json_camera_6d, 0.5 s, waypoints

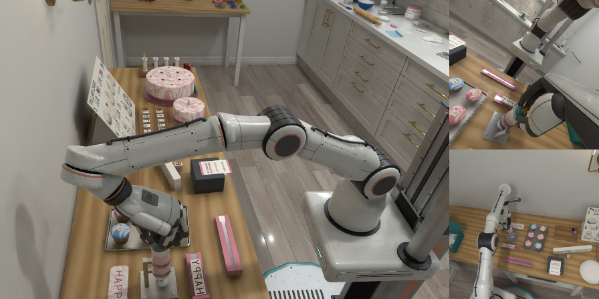R -165 224 890, -9 78 62, 99 2 12, 23, tips 22 45 176, 33 89 177, 9 90 178, -14 61 80, -31 59 72. Base. Camera 1734, 8 -79 -60
{"arm": {"position": [-0.165, 0.224, 0.890], "rotation": [-0.081, -0.621, 0.779, 0.993, 0.017, 0.116], "gripper": 0.023, "thumb": [0.022, 0.045, 0.176], "index": [0.033, 0.089, 0.177], "middle": [0.009, 0.090, 0.178], "ring": [-0.014, 0.061, 0.080], "little": [-0.031, 0.059, 0.072]}, "base": [0.000, 0.000, 0.000]}

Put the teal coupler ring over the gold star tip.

{"arm": {"position": [-0.166, 0.225, 0.892], "rotation": [-0.028, -0.612, 0.790, 0.996, 0.051, 0.075], "gripper": 0.008, "thumb": [0.024, 0.058, 0.173], "index": [0.032, 0.082, 0.176], "middle": [0.009, 0.084, 0.176], "ring": [-0.015, 0.061, 0.080], "little": [-0.030, 0.058, 0.073]}, "base": [0.000, 0.000, 0.000]}
